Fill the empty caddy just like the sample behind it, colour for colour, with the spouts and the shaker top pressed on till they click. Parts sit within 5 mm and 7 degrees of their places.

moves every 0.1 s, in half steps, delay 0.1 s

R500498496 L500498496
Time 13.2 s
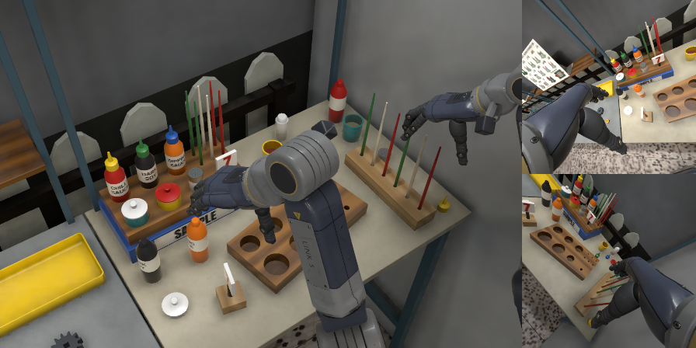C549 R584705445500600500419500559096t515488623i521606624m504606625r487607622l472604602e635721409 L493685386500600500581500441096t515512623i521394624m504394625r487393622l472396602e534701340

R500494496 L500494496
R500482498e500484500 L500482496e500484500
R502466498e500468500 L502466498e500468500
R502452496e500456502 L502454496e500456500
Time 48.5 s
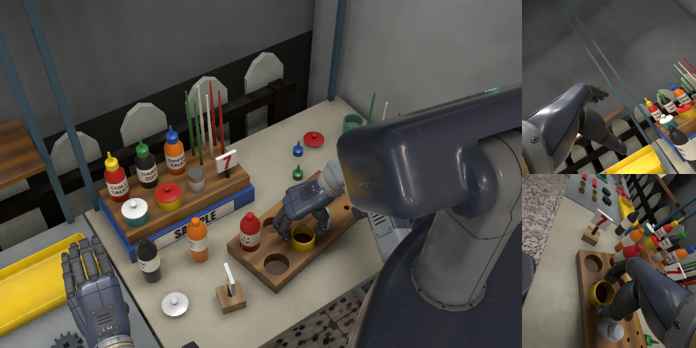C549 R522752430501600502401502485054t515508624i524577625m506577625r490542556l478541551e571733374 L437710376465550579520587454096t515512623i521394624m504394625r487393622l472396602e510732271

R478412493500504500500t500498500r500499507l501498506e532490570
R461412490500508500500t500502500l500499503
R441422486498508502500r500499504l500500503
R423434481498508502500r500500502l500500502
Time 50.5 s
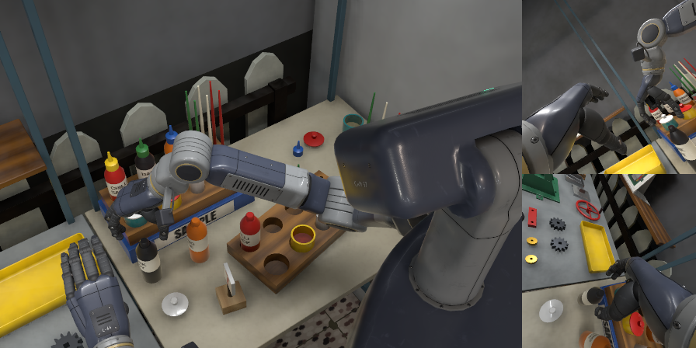C549 R444734414500600499401500510068t515505624i524588625m506588625r490540566l479539560e541714415 L437710376465550579520587454096t515512623i521394624m504394625r487393622l472396602e510732271

hold
hold
hold
R504508502t500504500i500496500m500496500
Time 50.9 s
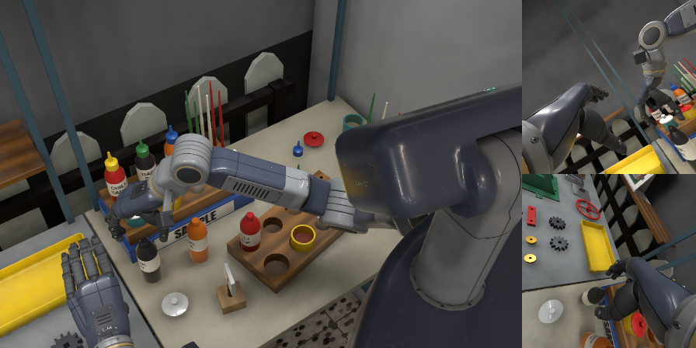C549 R444735414500600500401500510068t515505624i524588625m506588625r490540566l479539560e541714415 L437710376465550579520587454096t515512623i521394624m504394625r487393622l472396602e510732271

R504518504502502502500t500505500i500495500m500495500
R504532502t500505500i500495500m500495500
R502542500t500505500i500495500m500495500
R500546500t500505500i500495500m500495500
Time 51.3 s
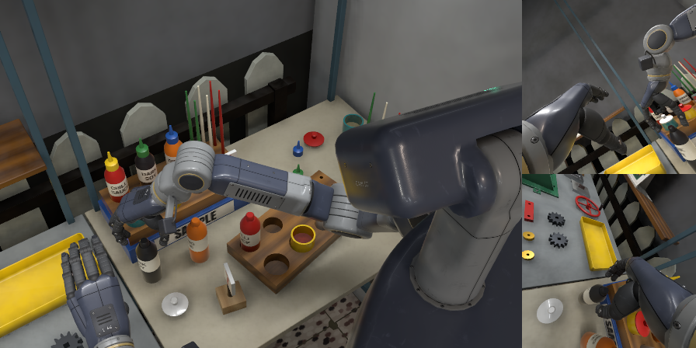C549 R444742415499600500401499511057t515510624i524583625m506583625r490540566l479539560e544717413 L437710376465550579520587454096t515512623i521394624m504394625r487393622l472396602e510732271

R502546500i500495500m500495500
R502536498t499504500i500495500m500495500
R502524498t499504500i500495500m500495500
R502510498500500500500t500504500i500495500m500495500
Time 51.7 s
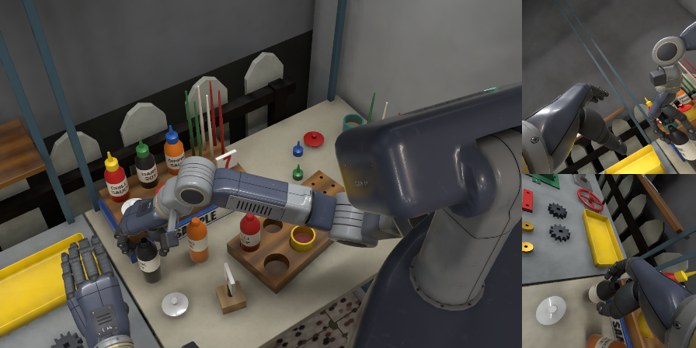C549 R444750415499600500401499511046t515515624i524576625m506576625r490540566l479539560e545719410 L437710376465550579520587454096t515512623i521394624m504394625r487393622l472396602e510732271

Rt500504500i500495500m500495500
Rt500504500i500495500m500495500
Rt500504500i500495500m500495500
Rt500500499i500499500m500499500
Rt501508499i499497499m500497499r500500499l500500499
